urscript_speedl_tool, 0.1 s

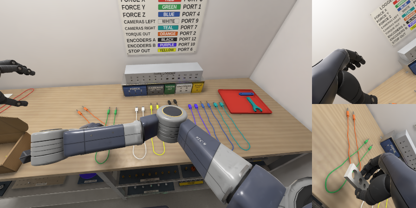R -240 466 249, 20 98 6, -28 0 96, 30, tips 15 24 124, 20 70 125, 5 67 125, -12 63 122, -28 66 109. L -394 224 302, 6 76 64, -7 65 -76, 80, tips 15 1 124, 21 -94 126, 4 -94 125, -13 -94 122, -27 -94 107. Base. Head -5 44. Camera 1470, 0 70 72, 100 0 0

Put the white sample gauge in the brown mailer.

speedl(in_tool([0.000, 0.000, 0.000, 0.00, 0.00, 0.00]), a=5) # right
rq_move(216) # right
set_thumb([0.000, 0.000, 0.000]) # right
set_index([0.000, 0.000, 0.000]) # right
set_middle([0.000, 0.000, 0.000]) # right
set_ring([0.000, 0.000, 0.000]) # right
set_little([0.000, 0.000, 0.000]) # right
speedl(in_tool([0.000, 0.000, 0.000, 0.00, 0.00, 0.00]), a=5) # left
rq_move(43) # left
set_thumb([0.000, 0.000, 0.000]) # left
set_index([0.000, 0.000, 0.000]) # left
set_middle([0.000, 0.000, 0.000]) # left
set_ring([0.000, 0.000, 0.000]) # left
set_little([0.000, 0.000, 0.000]) # left
set_base([-0.009, 0.237, 0.00])
set_head([0.00, 0.00])
